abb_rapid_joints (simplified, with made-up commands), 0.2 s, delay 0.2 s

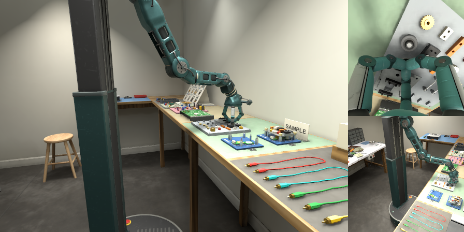R joints -23 21 63 -11 -45 -163, 531 177 15, 0 0 -100, -98 -19 0, 0, tips 0 -8 136, 6 4 135, -7 4 136. Torso joints 811. Base. Camera 154 -867 277, 5 98 -20, 100 -6 -2
MoveAbsJ [-23.2,21.4,62.8,-11.0,-45.2,-162.6], v10, fine, tool0;
g_MoveTo 0.0;
Set_thumb [0.0,-8.4,135.8];
Set_index [6.2,3.6,135.5];
Set_middle [-7.0,4.1,135.8];
Set_torso [810.9];
Set_base [0.0,0.0,0.0];

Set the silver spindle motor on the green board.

MoveAbsJ [-23.2,20.5,69.4,-10.1,-50.9,-164.0], v150, fine, tool0;
Set_thumb [0.0,-4.4,132.9];
Set_index [0.4,0.7,131.5];
Set_middle [-0.1,0.1,130.9];
